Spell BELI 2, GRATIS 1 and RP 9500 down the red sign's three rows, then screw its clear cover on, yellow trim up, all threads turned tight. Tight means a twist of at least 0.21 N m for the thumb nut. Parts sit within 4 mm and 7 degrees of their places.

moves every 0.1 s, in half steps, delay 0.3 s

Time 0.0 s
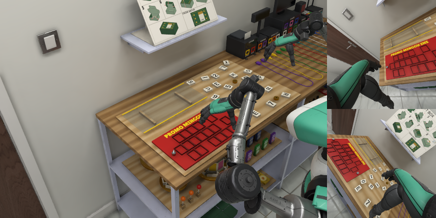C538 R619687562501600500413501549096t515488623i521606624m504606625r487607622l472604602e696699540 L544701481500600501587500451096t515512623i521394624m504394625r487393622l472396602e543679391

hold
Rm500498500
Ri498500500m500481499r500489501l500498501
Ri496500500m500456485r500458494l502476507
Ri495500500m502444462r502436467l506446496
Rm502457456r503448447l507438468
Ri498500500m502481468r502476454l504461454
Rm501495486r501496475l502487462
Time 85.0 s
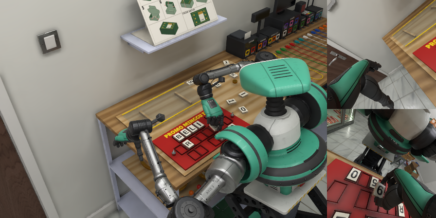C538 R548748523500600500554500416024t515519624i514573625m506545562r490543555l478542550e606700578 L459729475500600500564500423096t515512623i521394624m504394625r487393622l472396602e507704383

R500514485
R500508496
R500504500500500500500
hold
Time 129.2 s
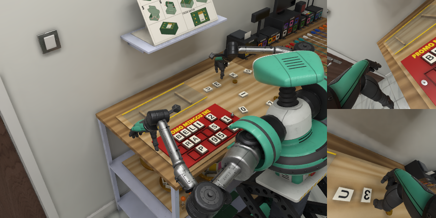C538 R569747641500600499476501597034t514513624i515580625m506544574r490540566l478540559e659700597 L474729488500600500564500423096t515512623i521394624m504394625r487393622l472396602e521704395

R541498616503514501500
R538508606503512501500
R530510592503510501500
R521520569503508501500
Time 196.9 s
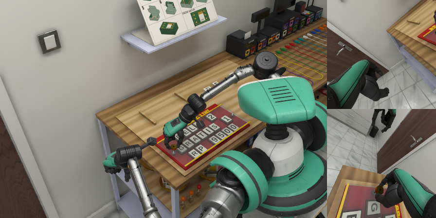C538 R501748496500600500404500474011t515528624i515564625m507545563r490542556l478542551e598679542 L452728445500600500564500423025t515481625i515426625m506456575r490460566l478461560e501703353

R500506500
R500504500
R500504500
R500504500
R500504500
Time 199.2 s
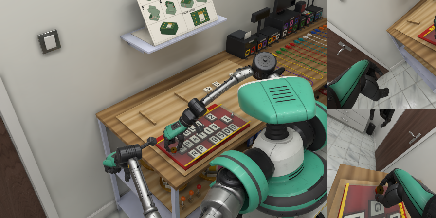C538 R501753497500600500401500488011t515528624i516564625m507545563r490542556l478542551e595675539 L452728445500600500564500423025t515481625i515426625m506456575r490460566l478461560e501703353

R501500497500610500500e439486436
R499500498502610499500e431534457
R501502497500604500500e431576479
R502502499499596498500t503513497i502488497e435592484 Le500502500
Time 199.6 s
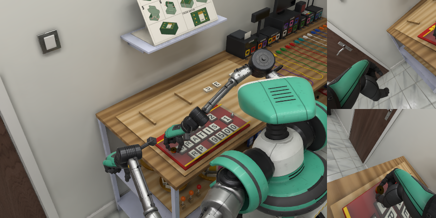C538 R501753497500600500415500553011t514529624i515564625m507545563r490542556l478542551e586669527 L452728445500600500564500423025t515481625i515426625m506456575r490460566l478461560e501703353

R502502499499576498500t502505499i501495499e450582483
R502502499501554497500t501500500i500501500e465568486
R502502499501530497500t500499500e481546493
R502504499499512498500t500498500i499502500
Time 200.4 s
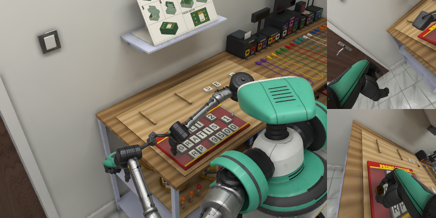C538 R501753497500600500491500600015t514526624i515567625m507545563r490542556l478542551e570692523 L452728445500600500564500423025t515481625i515426625m506456575r490460566l478461560e501703353

R507470510500498500500m500500506r500498507l500499503
R515462524500496500500t501500500i499500500m499500506l501498506
R531466547500490500500i500499500m499500506r500500504
R546474569500486500500r500500502l501499504
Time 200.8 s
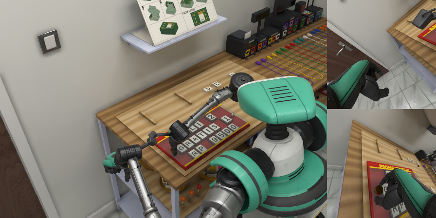C538 R501750497500600500491500600024t514520624i515574625m507544568r490542559l478540554e571691524 L452728445500600500564500423025t515481625i515426625m506456575r490460566l478461560e501703353

R559486589500484500500m500500502r500500502l500500502e585486577
R565494602500482500500e600488577
R570500607500482500500e611496572
R570498607500482500500e617502562
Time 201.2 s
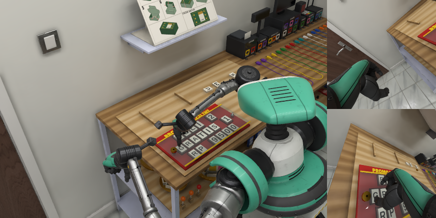C538 R508744508499600500483500599024t515520624i515574625m506544574r490540565l479539559e584687536 L452728445500600500564500423025t515481625i515426625m506456575r490460566l478461560e501703353

R570500607499482498500e621508552
R569500609501482497500e622514540
R569500609500480500500e625516528
R570498608500480500500e622520516
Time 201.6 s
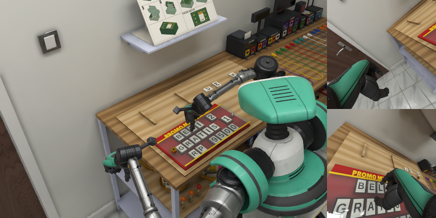C538 R523744531499600500469500595024t515520624i515574625m506544574r490540566l479539560e610687550 L452728445500600500564500423025t515481625i515426625m506456575r490460566l478461560e501703353

R571500606500482500500e617520505
R570498607503482501500
R570498607503482501500
R570500607500482500500
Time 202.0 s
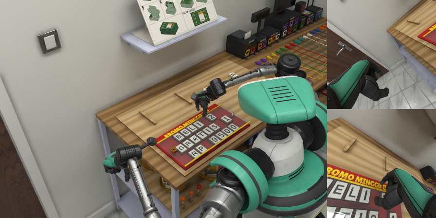C538 R538744554500600499456501590024t515520624i515574625m506544574r490540566l479539560e636692554 L452728445500600500564500423025t515481625i515426625m506456575r490460566l478461560e501703353

R570500608500480500500 L500500500
R570500608500480500500e561516480
R570498607502482499500e547510482
R570496607503482501500e533510487
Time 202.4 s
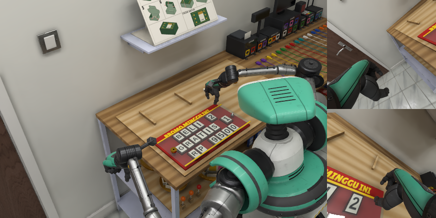C538 R551744575500600500446500584024t515520624i515574625m506544574r490540566l479539560e651696552 L452728445500600500564500423025t515481625i515426625m506456575r490460566l478461560e501703353

R570502607502480499500e524512489
R568498607500480500500
R570498607501480502500
R569504605503480501500
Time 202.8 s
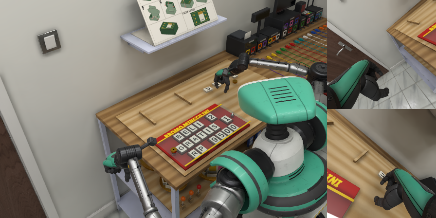C538 R568744601500600500433500574024t515520624i515574625m506544574r490540566l479539560e662700548 L452729445500600500564500423025t515481625i515426625m506456575r490460566l478461560e501703353

R562512595504484498500
R551524580502486499500
R538534557502490499500
R526538536502494499500
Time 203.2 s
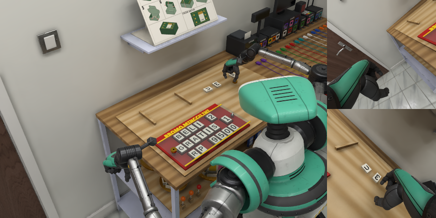C538 R582744623499600499423500564024t515520624i515574625m506544574r490540566l479539560e659702549 L452728445500600500564500423025t515481625i515426625m506456575r490460566l478461560e501702352

R514534520502496499500
R506522508
R501512502e502498499
R500504500e502494499
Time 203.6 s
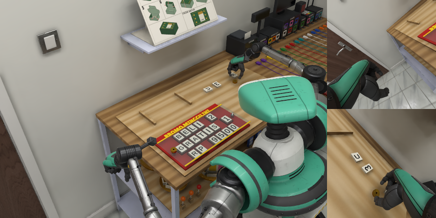C538 R589752634500600499419500558024t515520624i515574625m506544574r490540566l479539560e654704551 L452728445500600500564500423025t515481625i515426625m506456575r490460566l478461560e501702352

hold
hold
hold
hold
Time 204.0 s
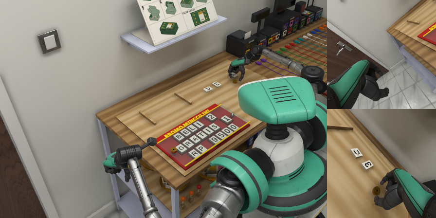C538 R590754635500600500418500558024t515520624i515574625m506544574r490540566l479539560e654704551 L452729445500600500564500423025t515481625i515426625m506456575r490460566l478461560e501703353

R499508498500512500500
R499516498500520500500t500504500i500496500r500500499l500500499
R500520500500518500500t500499500i499500500r500500501l501500500
R500522500500510500500t500504500i500496500r500500499
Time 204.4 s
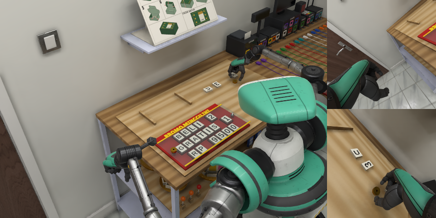C538 R590754635500600500419500559024t515520624i515574625m506544574r490540566l479539560e655704551 L452728445500600500564500423025t515481625i515426625m506456575r490460566l478461560e501703353

R500520500t500501500i500498500r500500501
R502512499t500507500i500492500
R500504500t500502500i500498500
Rt500508498i501492498m500500499r500500499l500500499
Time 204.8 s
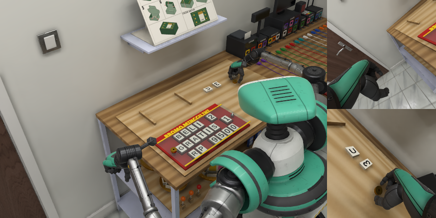C538 R589758635500600500426500567022t515521624i515573625m506544574r490540566l479539559e656705551 L452728445500600500564500423025t515481625i515426625m506456575r490460566l478461560e501703353

R500502500t501515496i502485496m500500497r500500497l500500497
Rt501518495i502483495
R500498500t501516496m500500497r500500497
R500492500t501516496i502487496m500500497r500500497l501500497 L505500506500496500500
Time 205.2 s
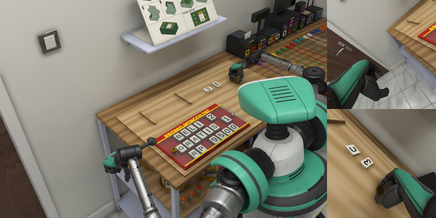C538 R589760635500600500426500567014t515526624i516567625m506544573r490540566l479539559e656705551 L452728445500600500564500423025t515481625i515426625m506456575r490460566l478461560e501703353

R500480500m500500497 L513500514500490500500
R501462497500498500500m500500497r500500497 L525502526500480500500
R498446492500490500500t503515496m500500497r500500497l500500498 L535504537500472500500
R496436478500472500500 L546508551501462502500
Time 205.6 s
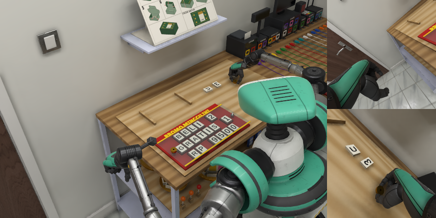C538 R589759635500600500426500567011t514528624i516565624m506544569r490540562l479539556e656705551 L453729446500600500566500425025t515481625i515426625m506456575r490460566l478461560e501703353

R491438462500454500500m500500497r500501497l500500498 L556514562501452502500
R489460448500436500500 L568522574500442500500
R488484442500428500500e496496502 L572528579500438500500
R490498450500436500500t503515496m500501498r499501499l500501499 L561526569500446500500
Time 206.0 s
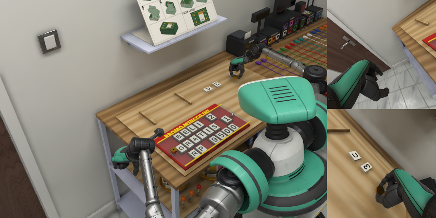C538 R589747631500600500417500556011t514528624i516565625m506544566r491540559l479539553e657703550 L461730455500600500582500442025t515481625i515426625m506456575r490460566l478461560e492703361

R490498460500450500500 L547522553500458500500e447520618
R491498462498456501500 L543516544500466500500e465510605
R491498462498458501500r500501499l500501499 L542518542499468498500e476478595
R494502463500456500500 L544520546499464498500e485440595
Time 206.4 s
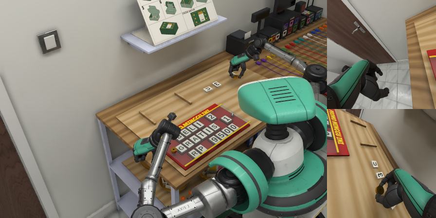C538 R587744621500600501401500513012t515528624i516565625m506544563r490541557l479540552e656702551 L475736470500600500598500479025t515481625i515426625m506456575r490460566l478461560e475708388

R492502464500454500500 L543516549500462500500e497418597
R491500462500454500500 L543516549498460501500e505428601
R490496454500444500500 L546518551500456500500e515440608
R488500442499430498500 L553522557500454500500e527452620
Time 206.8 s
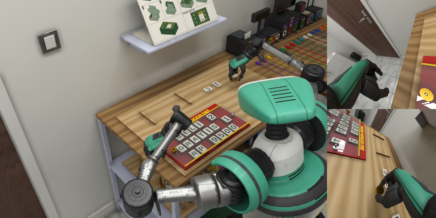C538 R585744614500600501401500485012t515528624i516565625m506545563r490542556l478541551e654703551 L483739479501600500600499501025t515481625i515426625m506456575r490460566l478461560e472702403

R486500436499424498500 L550520556501458502500e533462608
R485500434499422498500 L543518544500466500500e533474584
R487500433499420498500 L529516529502476499500e522488552
R486498432500420500500 L514510516502486499500e513490527
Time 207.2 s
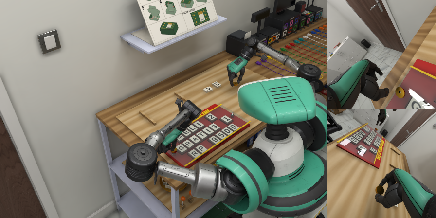C538 R583744602500600501421500439012t515528624i516565625m506545563r490542556l478541551e648702553 L494744492500600499593501536025t515481625i515426625m506456575r490460566l478461560e477687432

R486500432500420500500 L505508506e508490512
R487498433499420498500 Le505488502
R487498433499420498500t504515496r500501500l500501500 Le505482497
R485500434499420498500e473470499
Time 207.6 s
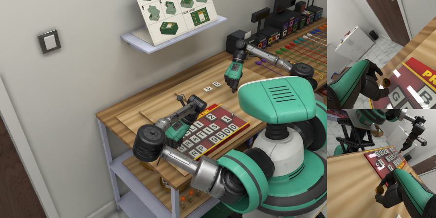C538 R580744588499600501468500405012t515528624i516565625m506545563r490542556l478541551e641702554 L500747498500600499586501551025t515481625i515426625m506456575r490460566l478461560e481684440

R485500434502420499500e474446497
R487498433502422499500e477442493 L499500498
R488502437500428500500e478460495
R488502446499436498500e478468495 Le502494499
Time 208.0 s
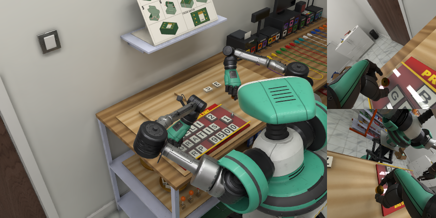C538 R577744574500600500527500404012t516528624i516565625m506545563r490543556l478542551e636696554 L500747498500600500586500550025t515481625i515426625m506456575r490460566l478461560e482682440

R491506458499446498500e480480496
R493508466500458500500e486490498
R495514476498472501500
R496516486498484501500
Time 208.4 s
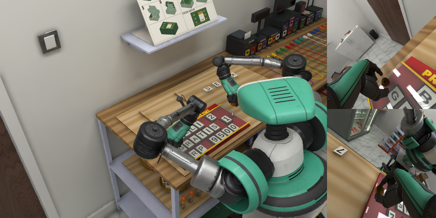C538 R574744562500600500571500430012t517528624i516565625m506545563r490543556l478542551e632689553 L500747498500600500586500550025t515481625i515426625m506456575r490460566l478461560e482681440

R499512494
R501504497500498500500
Rt501515495
R500498500
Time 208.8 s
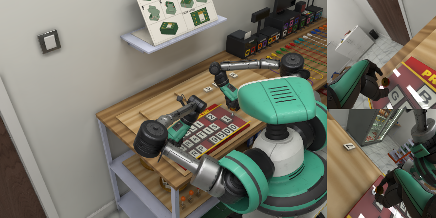C538 R573748557500600499583500444012t517528624i516565625m506545563r490543556l478542551e630689553 L500747498500600500586500550025t515481625i515426625m506456575r490460566l478461560e482681440

hold
R500500500
hold
hold
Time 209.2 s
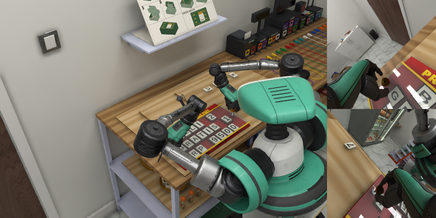C538 R573748557500600500583500445012t516528623i516565625m506545563r490543556l478542551e630689553 L500747498500600500586500550025t515481625i515426625m506456575r490460566l478461560e482681440

R502502499 L501502497500482500500t500498500e510484507
R503506501 L501506497500466500500i500501500e518474514
R503506501 L502512499500474500500e518476514
R502504499 L501516497500488500500t500498500i500502500e510486507
